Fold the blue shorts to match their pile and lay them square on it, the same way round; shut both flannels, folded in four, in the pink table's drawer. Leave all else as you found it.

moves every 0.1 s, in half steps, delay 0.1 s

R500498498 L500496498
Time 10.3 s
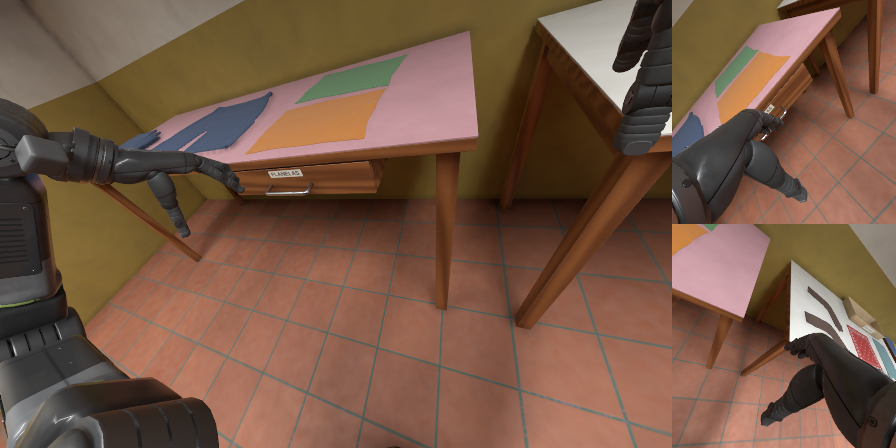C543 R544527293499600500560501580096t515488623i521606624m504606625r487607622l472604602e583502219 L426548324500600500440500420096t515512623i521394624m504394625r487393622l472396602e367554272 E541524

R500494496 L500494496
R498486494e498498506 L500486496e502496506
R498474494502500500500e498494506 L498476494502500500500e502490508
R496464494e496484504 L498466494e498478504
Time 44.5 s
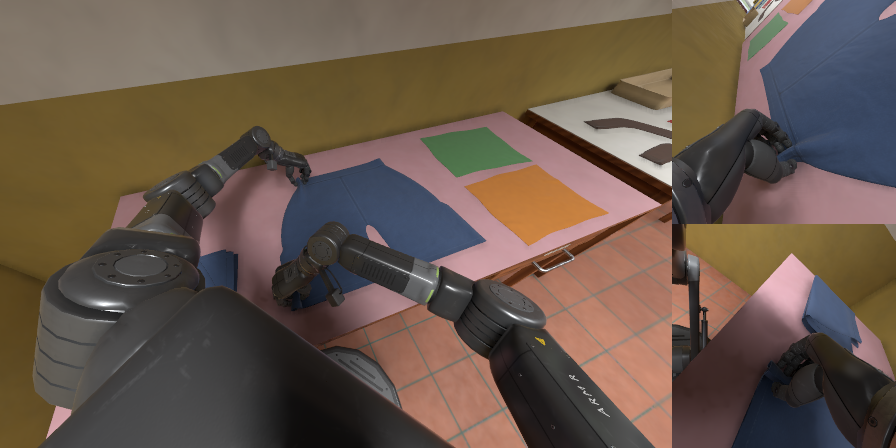C553 R473645300501600501405501470017t516530624i521564626m504559626r488558622l472566610e563595275 L464645411504600502409505459014t515471625i521442626m504442625r488442622l472439610e420585330 E532552

R508504502t499504500i500494500m500494500r500494500l500494500 L504506498t500493500i500506500m500505500r500505500l501506500
R508504502t499504500i500493499m500494499r500494500l501494500 L504506498i500505500m500505500r500505500l500506500
R508504500t499504500i500493499m500493499r500494499l501493500 L504506498t500494500i500506499m500505500r500506500l500506500
Rt500504500i500494499m500493499l500494499 Lt500495499i500506498m500505500r500506500l500505500
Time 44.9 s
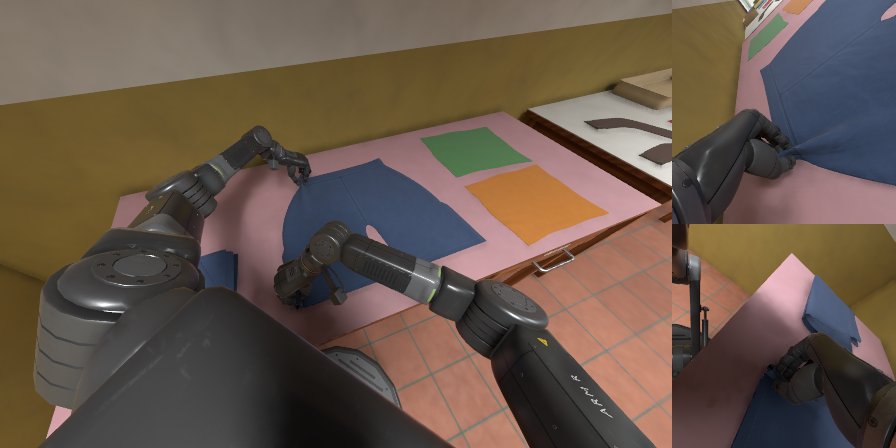C553 R474645301501600501405501470006t515534624i521556626m504553626r487550622l472558610e564595275 L465645411504600502409505459005t515468626i521448626m504447626r488448622l472447610e421585330 E532552

Rt500505500i500494500l500494499 Lt500496499m500506500
R504506500t500504500i500494500r500499500l500494500 Lt500486496i499506498m500503498
Rt500501499i500493498m501497498 Lt502472490i498513495m500505496
R504506500t501511497i499493498m501494498 Lt504460482i498520491m501508495
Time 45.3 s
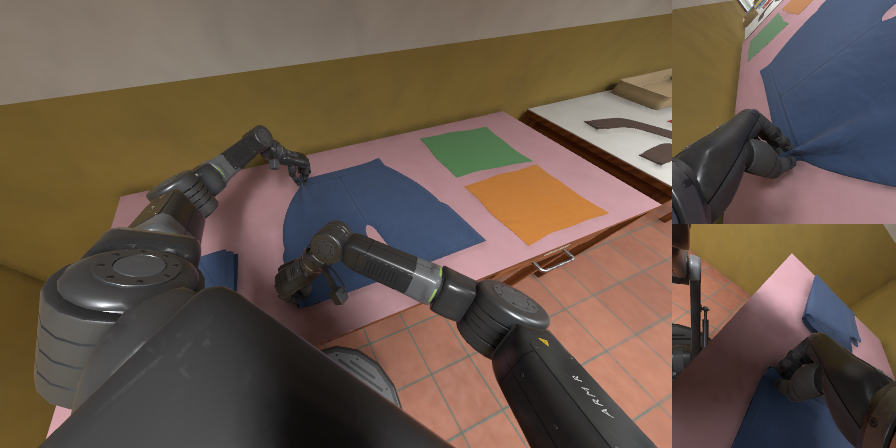C553 R474645301501600501405501470002t515535625i522552626m503551627r487547621l472551609e564595275 L465645411504600502409504459003t515468626i521449626m504449626r488453622l472451610e421585330 E532552

Rt503525490i498487494m501490495 L500504498t505457478i498522489m501510494
R504504500t505538482i497481491m501487493
Rt505540479i498480489m501486492 L500506498
Rt506539480i498480490
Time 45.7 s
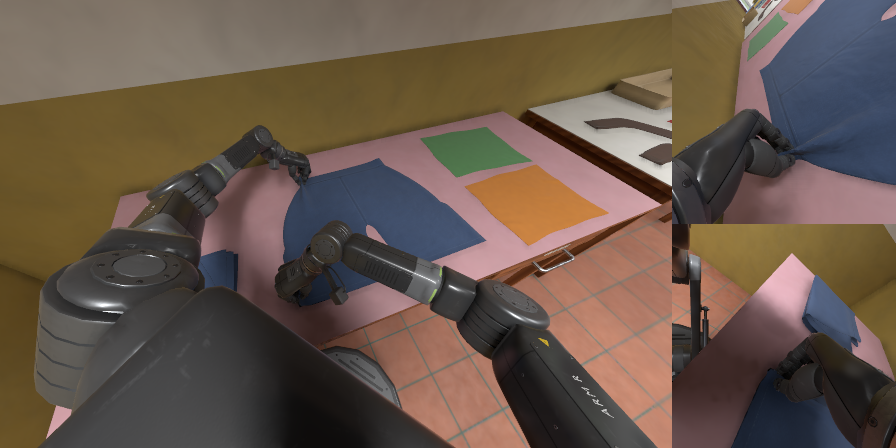C553 R474645301501600501405501470000t514537624i522550625m504550627r487547621l472549609e564595275 L465645411504600502409504459001t516466625i522449626m504449625r487453622l472451610e421585330 E532552

hold
R504504498
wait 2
R506498498 L502502496
R510492500 L502500498
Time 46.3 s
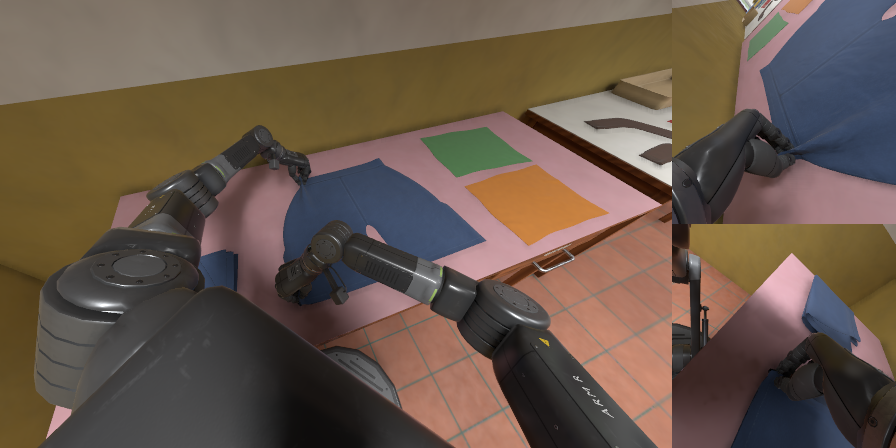C553 R474645301501600501405501470000t514538624i521551626m506551627r487547621l472549609e564595275 L466645411504600502409504459001t516465625i522449626m504449625r487453622l472451610e421585330 E532552

R514480501 L504496498498498504500
R516470503 L506490498
R520462503498500502500 L508484500498500504500
R522458503 L508480500498500504500
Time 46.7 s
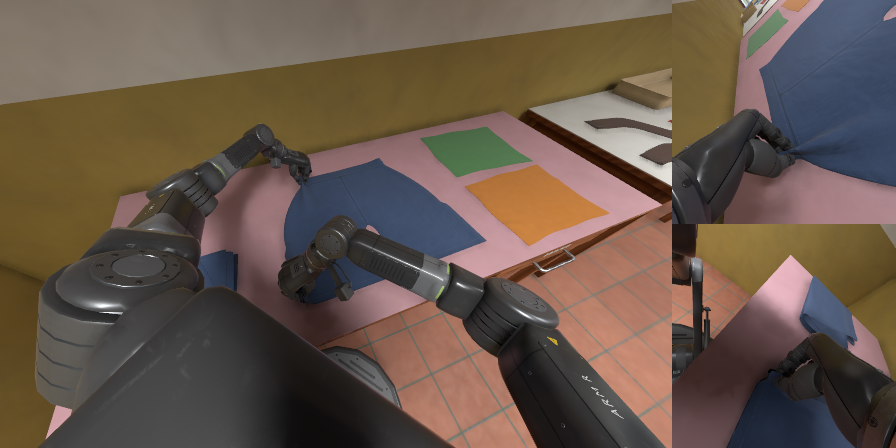C553 R477640301501600500405501470000t514538624i521551626m506551627r487547622l472549609e567593275 L466643411501600500409501458001t516465625i522449626m504449625r487453622l472451610e421584330 E532552

R526458505 L508480500
R526460505 L508480500500500502500
R526462505e522466509 L508480500
R526462507e525454513 L508480500
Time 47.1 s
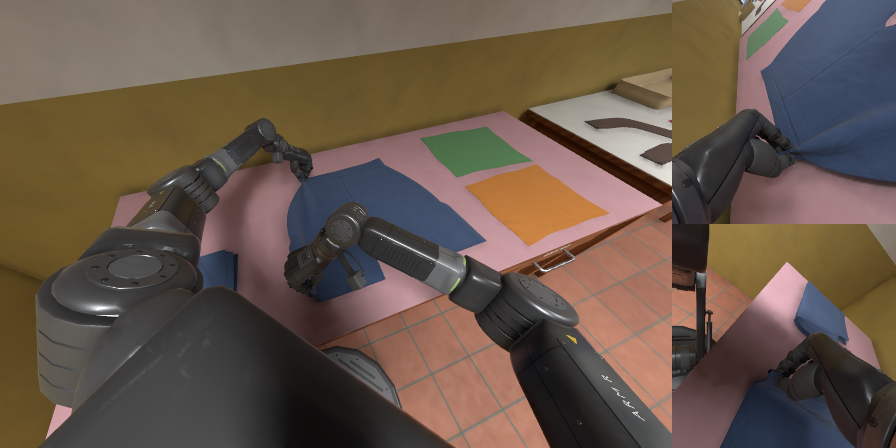C553 R482632303500600500405500470000t514538624i521551626m506551627r487547622l472549609e571589276 L468640412500600500409500458001t516465625i522449626m504449625r487453622l472451610e422583331 E532552

R530460507e525458511 L508480500
R530462505e522470505 L510482500
R530464507e522468505 L510482500
R530464507e524458507 L510482500
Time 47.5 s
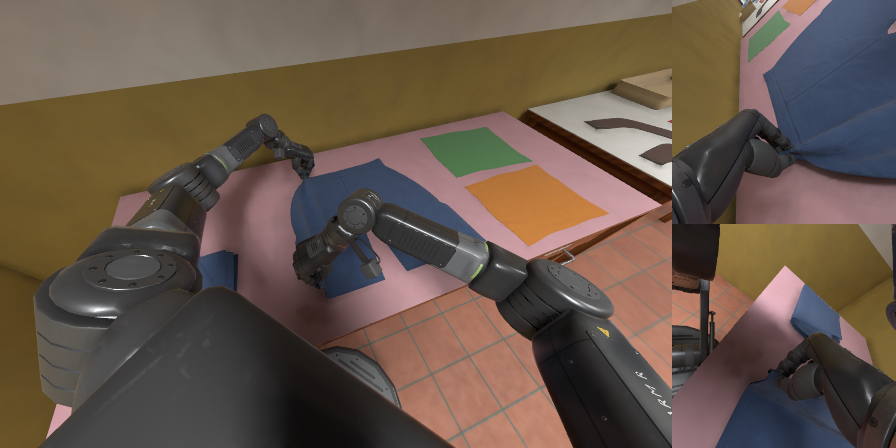C553 R488625305500600500405500470000t514538624i521551626m506551627r487547622l472549609e577582277 L469637412500600500409500458001t516465625i522449626m504449625r487453622l472451610e422582332 E532552

R530464507e522462505 L510482500
R532464506e520472501 L510484500
R534464508e520468499 L510482502
R536466508e522458501 L510484502
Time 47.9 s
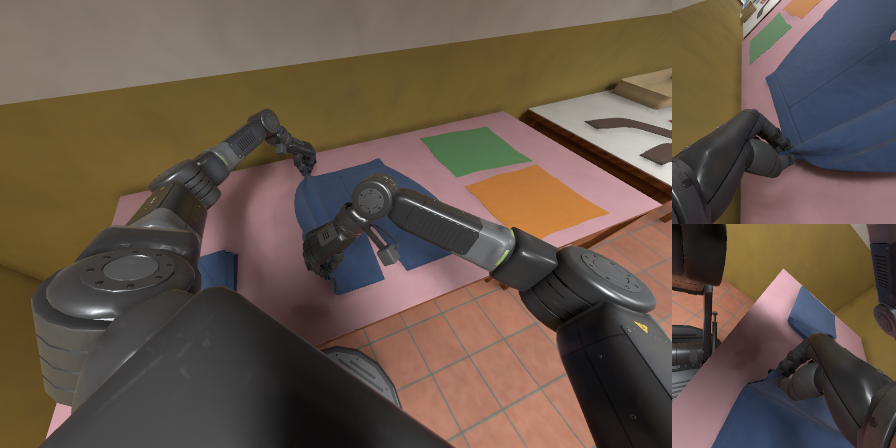C553 R494618308500600500405500470000t514538624i521551626m506551627r487547622l472549609e582574278 L471634413500600500409500458001t516465625i522449626m504449625r487453622l472451610e423581333 E532552

R536466508e522462499 L510484502
R536468508 L512486499
R534470508 L512484499
R530476507 L510486500
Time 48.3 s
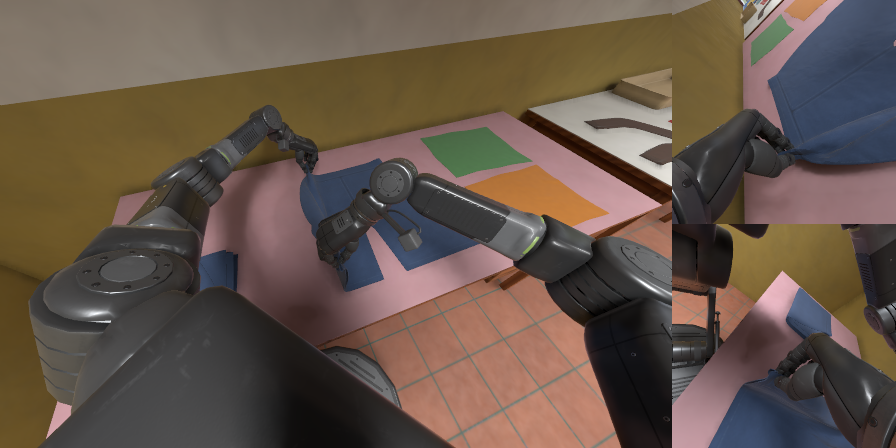C553 R501612310500600500405500470000t514538624i521551626m506551627r487547622l472549609e587569277 L473632414500600500409500458001t516465625i522449626m504449625r487453622l472451610e424580334 E532552

R524482503 L508490500
R516486501 L506492500
R508492500
hold
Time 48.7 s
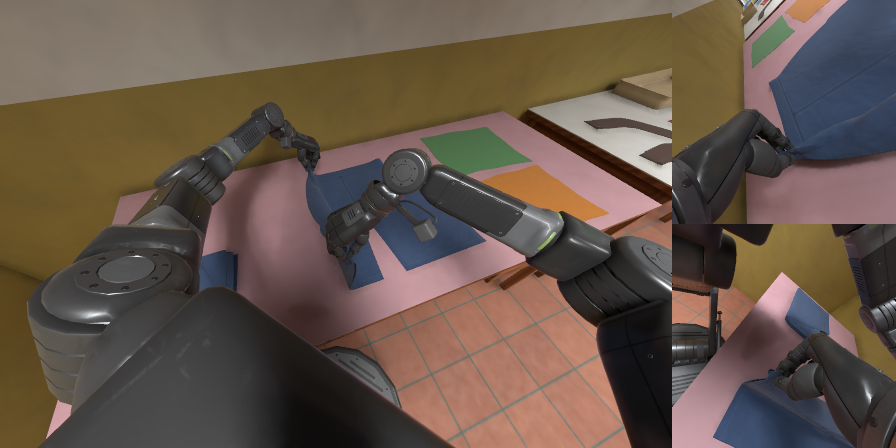C553 R505609312500600500405500470000t514538624i521551626m506551627r487547622l472549609e588568277 L474631414500600500409500458001t516465625i522449626m504449625r487453622l472451610e425580334 E532552

hold
hold
hold
hold
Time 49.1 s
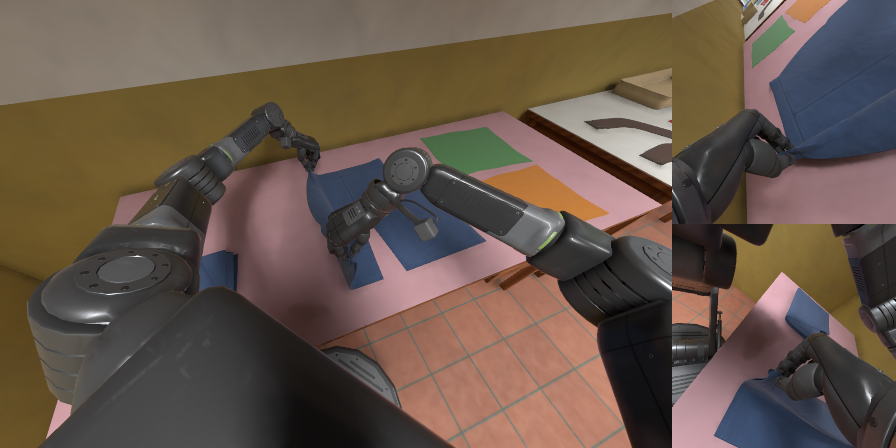C553 R505609312500600500405500470000t514538624i521551626m506551627r487547622l472549609e588568277 L474631414500600500409500458001t516465625i522449626m504449625r487453622l472451610e425580334 E532552

hold
R500496496
hold
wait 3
B502498500
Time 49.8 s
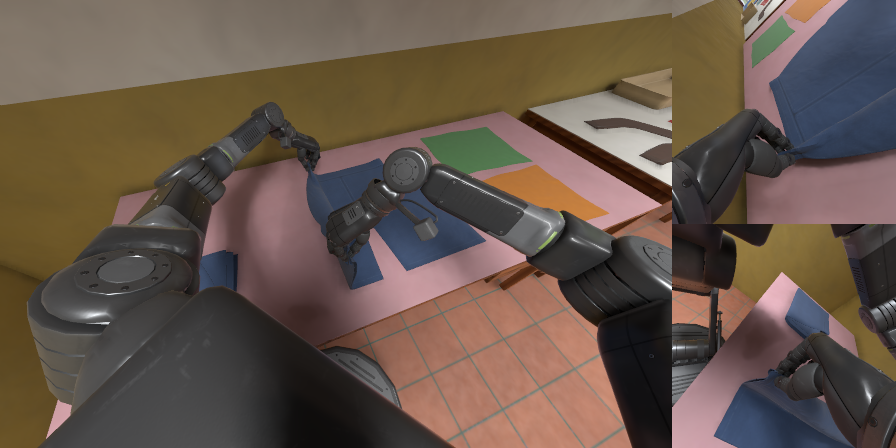C553 R505609312500600500405500470000t514538624i521551626m506551627r487547622l472549609e588567277 L474631414500600500409500458001t516465625i522449626m504449625r487453622l472451610e425580334 E532552

B510492500
B521484500
L510498500500500502500 B531476500
B539469500
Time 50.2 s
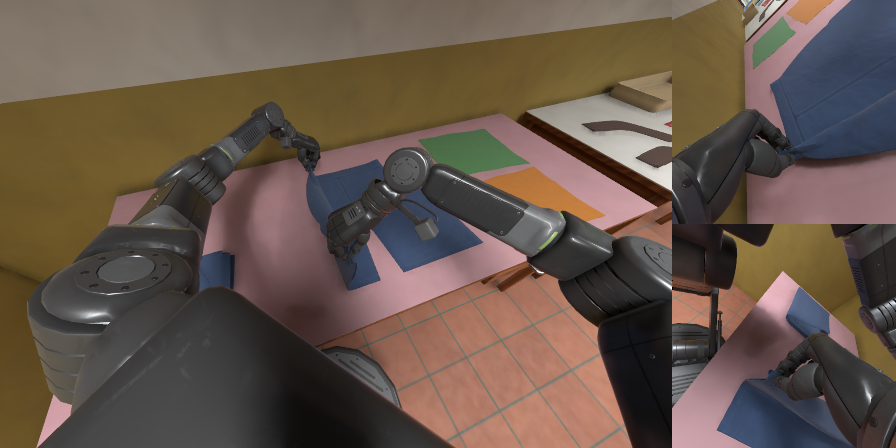C552 R506609312501600500405501470000t514538624i521551626m506551627r487547622l472549609e594568278 L476630414501600500409501458001t516465625i522449626m504449625r487453622l472451610e431580336 E532552

B545465500
B548463500
B547463500
B543465500
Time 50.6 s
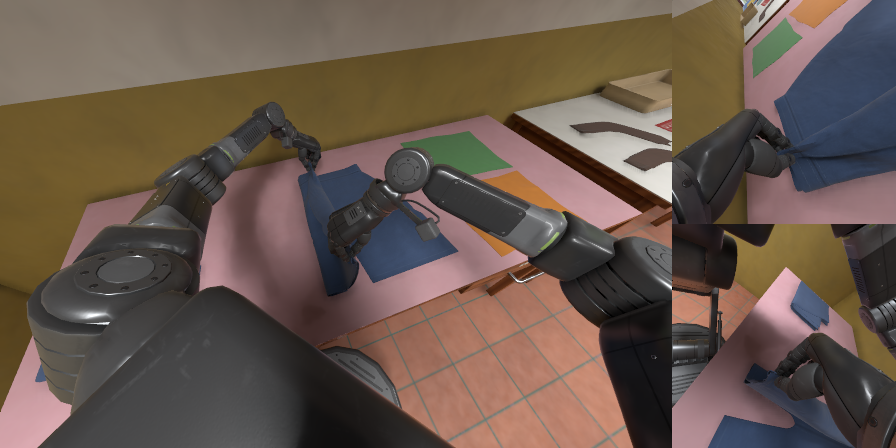C553 R505609312500600500405500470000t514538624i521551626m506551627r487547622l472549609e591568278 L474631414499600500409499458001t516465625i522449626m504449625r487453622l472451610e428579335 E532552

R496498494 B538469500
B531475500
B522483500
B511492500
